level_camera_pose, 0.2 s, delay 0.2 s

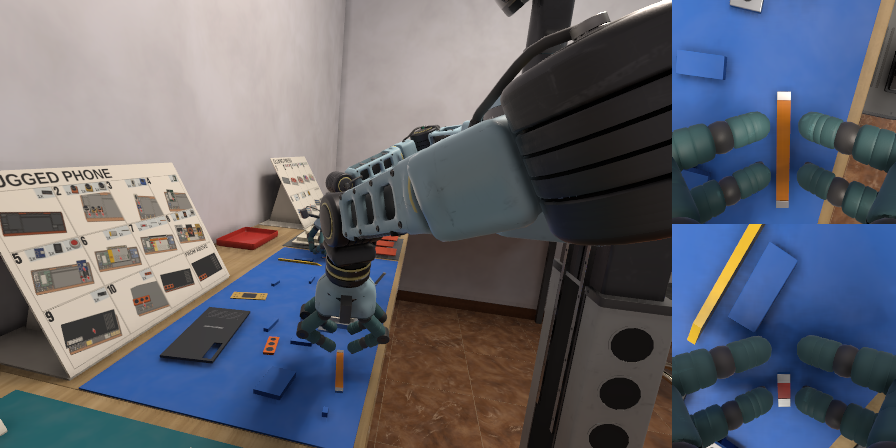R -33 320 1032, -23 97 -10, -38 0 92, 13, tips 19 -14 109, 19 15 109, -19 15 109, -19 -15 109. L 26 296 512, 0 95 30, 100 0 -2, 15, tips 19 15 109, 19 -15 109, -19 -16 109, -19 16 109. Base. Camera 326, 1 21 98, 100 -6 0
R492580508477597490462500592013t500500500i500500500m500500500r500500500 L507574378500595530600500498015t500500500i500500500m500500500r500500500 B500500500

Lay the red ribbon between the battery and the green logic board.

R492582508477597490462500592012t500502500i500497499m500498500r500503500 Lr500499499
